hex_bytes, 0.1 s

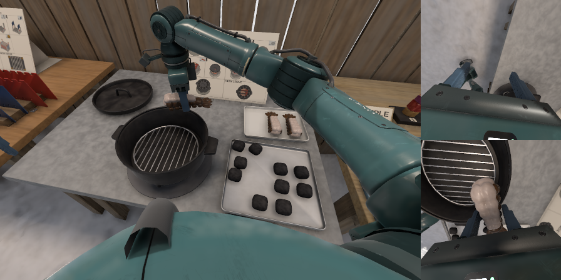R -77 332 449, 8 100 1, -11 0 99, 48. L -470 319 197, 0 100 1, 20 -1 98, 88. Base. Camera 526, 0 75 66, 100 0 0

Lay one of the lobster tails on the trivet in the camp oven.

8F47A384E8187F690E998800800800800800800336800800800
